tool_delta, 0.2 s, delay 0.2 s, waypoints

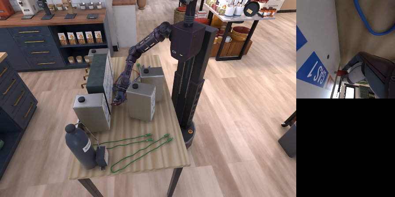R -267 904 828, -49 -10 -87, 20 96 -22, 3, tips 8 27 105, 14 48 107, 5 38 52, -9 36 47, -18 35 43. Base. Camera 1830, 0 71 70, 100 0 0

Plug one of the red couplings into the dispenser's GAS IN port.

R504496503500501500497t508536483i507466480m500500500r500499500l501499500 B500500500
